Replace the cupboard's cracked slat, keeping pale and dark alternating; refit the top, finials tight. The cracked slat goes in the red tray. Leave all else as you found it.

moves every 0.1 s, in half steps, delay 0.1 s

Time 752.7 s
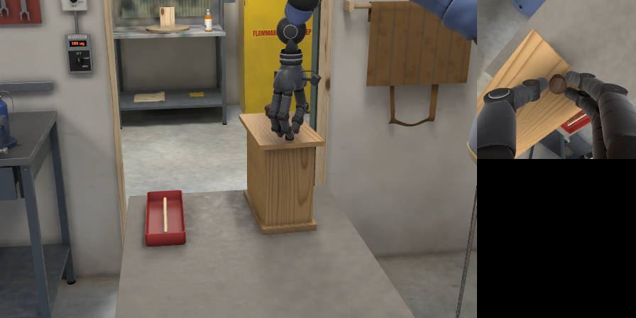C520 R533625648500600500440500420026t500475676i515523678m485524678e577505744

R501496496500410502500
R500500498500412500500t500499500
R500498498500414500500
R501498496500412502500
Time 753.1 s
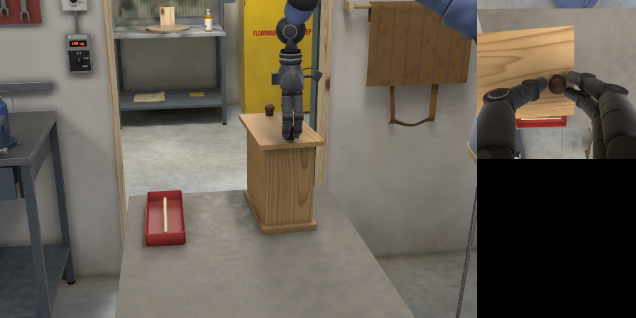C520 R533625648500600500515500401028t500474676i515524678m485525678e578502742

R501496496500408502500
R501496496500408502500e505488495
R501496496498406502500
R503498496498406502500e505484493
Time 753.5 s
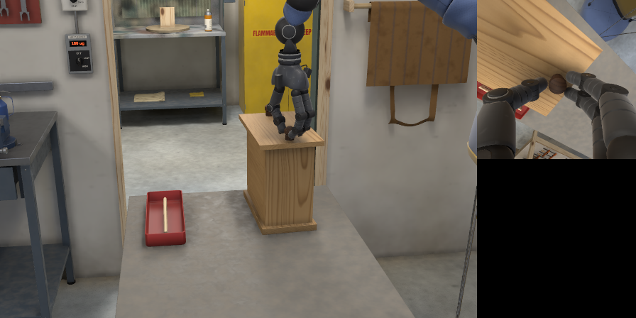C520 R532625648500600500574500433028t500473676i515524678m485525678e579500740

R501498496500406502500
R501496494500408502500
R503496494500408502500e506486491
R503498496500408502500
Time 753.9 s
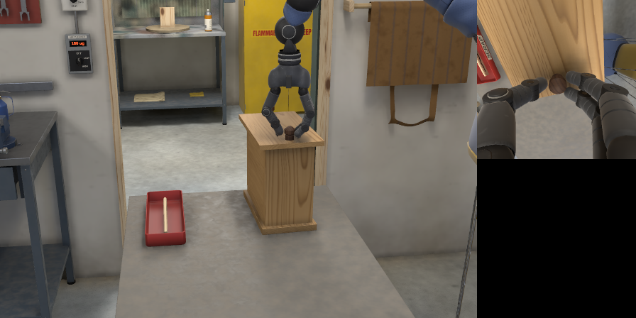C520 R532625648500600500600500490028t500473676i515524678m485525678e580496738

R503498496498406502500e508482491
R503496496498402502500
R505496497500404502500
R505498497500404502500e506484489
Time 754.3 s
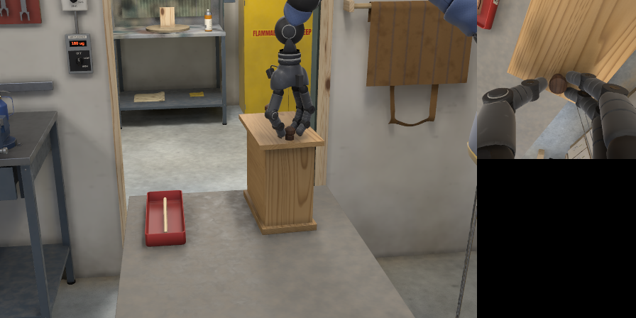C520 R532625647500600500575500566028t500473676i515524678m485525678e581491735

R503498496498402502500
R503496494498402502500e508480489
R505496497500402502500
R505496497499402504500
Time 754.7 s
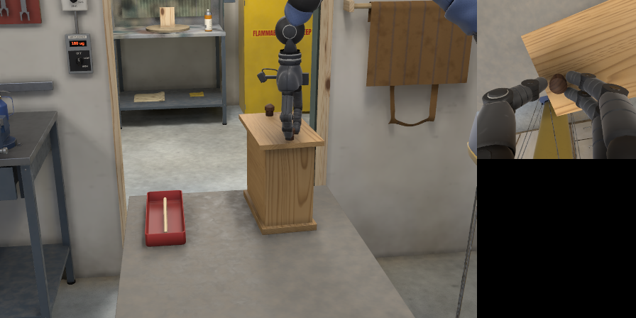C520 R533625647500600500520500598028t500473676i515524678m485525678e583486731

R504498499500402502500e506484489
R504498501500404502500e507480483
R503496496498404502500
R503496496498404502500e509482485
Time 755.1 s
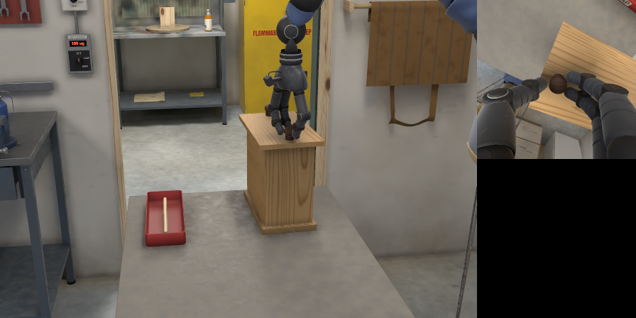C520 R533625647500600500440500580028t500473676i515524678m485525678e585481728

R502498498500428502500
R502496498500470500500
R502498498500494500500
hold
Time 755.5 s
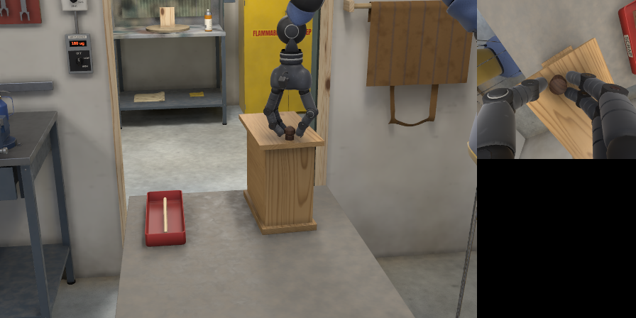C520 R533625647500600500408500540028t500473676i515524678m485525678e587478725

Rm500499500
Rt500504500i500496500m500495500e495510507
Re491518515
R502498498500504500500t500504500m500495500e490524519
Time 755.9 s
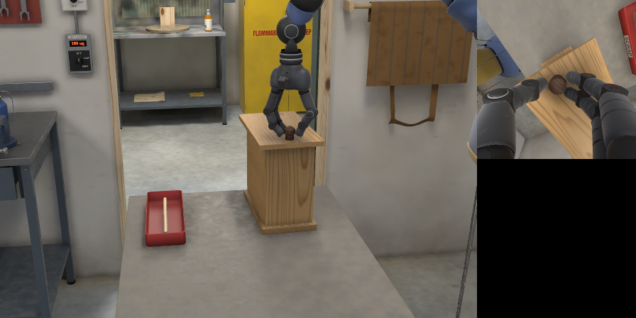C520 R533625647500600500408500540027t500474676i515524678m485523678e586478725

R502498498500506500500t500504500i500496500m500500499e490524521
R502498498500510500500t500499500e489522516
R503498496502520500500t500501499i500501500m500498499e492516511
R503498496502544500500t500510496i500494498m500490498e483542527
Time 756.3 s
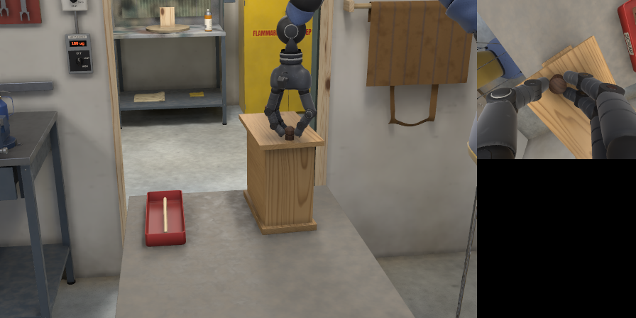C520 R533625648500600499410500544022t500477677i515520678m485522678e585482729

R503498496500572498500t500518493i500489496m500485496
R500498498500588498500t500519493i500486495m500483495
R500498498502594498500t500520491i500485494m500483493
R503498496502594498500t500523490i500485494m500482493
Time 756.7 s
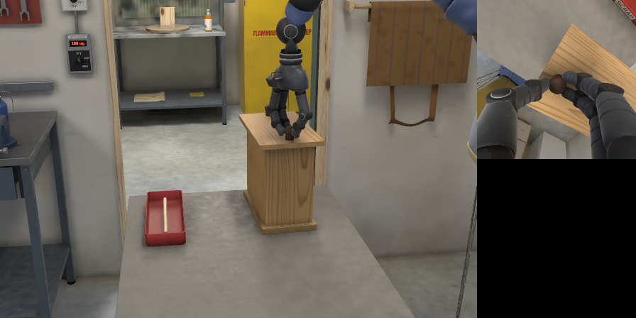C520 R533625647500600500442500582018t500478676i515519677m485520678e582489734

R502498498500594498500
R502498498500594498500e493524515
R502498498502596498500
R502498498502596498500
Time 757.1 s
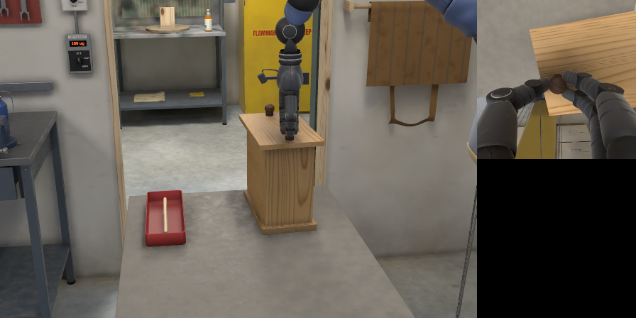C520 R532625647500600500510500599017t500479676i515518677m485519678e580495737

R502498498500594498500e493522513
R504498501500594498500
R504498501502594498500
R504498499502594498500e492522509
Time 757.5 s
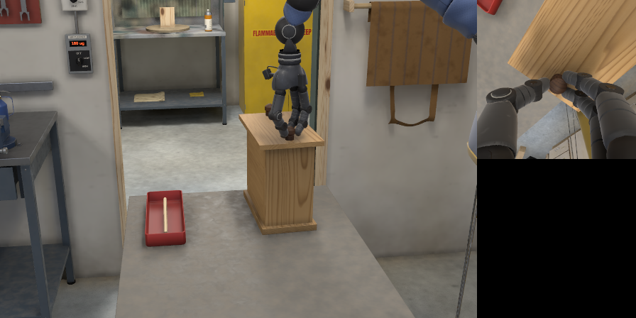C520 R532625647500600499575500567017t500479676i515518677m485519678e579499740

R504498499502592498500
R504498499500590498500e494520511
R504498499500588498500e499506504
R504498499500590498500e500502502
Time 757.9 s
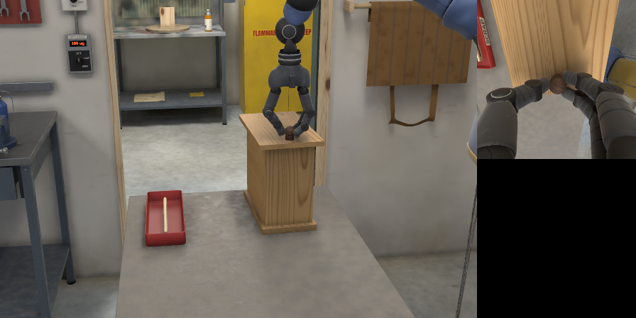C520 R532625648500600500600500502017t500479676i515518677m485519678e578503742

R504498499500592498500
R504498499500594498500e494520509
R507498497501594496500
R507498497501594496500e495520507
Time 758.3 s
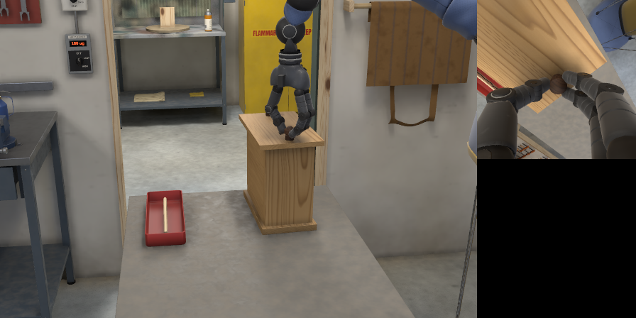C520 R532625648499600500577500436017t500479676i515519677m485520678e578504743

R505500497500596498500
R505498497502584498500t500521491i500484494m500481492
R505498497500566498500e495516505
R505500497500554498500
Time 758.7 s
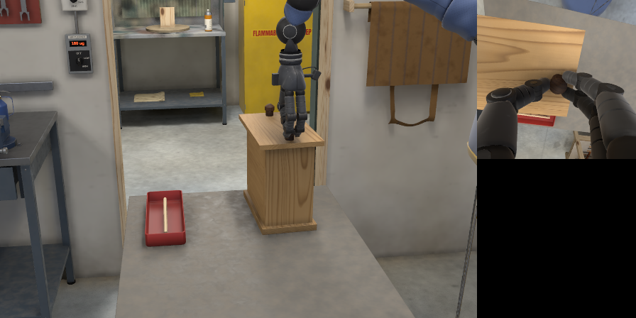C520 R533625648499600500525500403017t500479675i515519677m485520678e576508744

R505500497500550498500
R503498496500548500500e502500500
R503498496500548500500e509476494
R503498496500548498500e505482495
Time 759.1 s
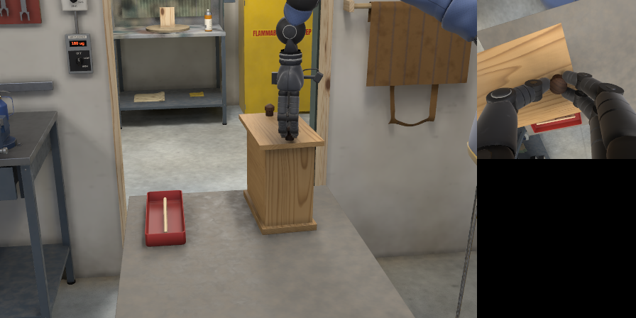C520 R533625648500600500478500402017t500479675i515519677m485519678e576509745

R503498496500548498500
R503498496500548500500
R503498496500548500500e499512508
R503498496500548500500
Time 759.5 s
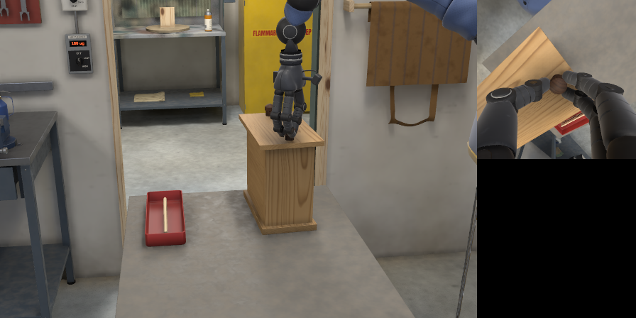C520 R533625648500600500445500417017t500479675i515518677m485519678e577507744

R503498496500548500500
R503498496500544498500
R503498496500530498500e500506502
R502498498500496500500
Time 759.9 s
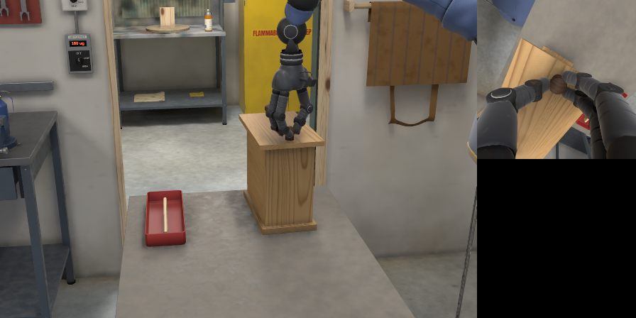C520 R533625648500600500419500441017t500479675i515518677m485520678e576509745

hold
hold
hold
hold
Rt500517494i500488495m500484494
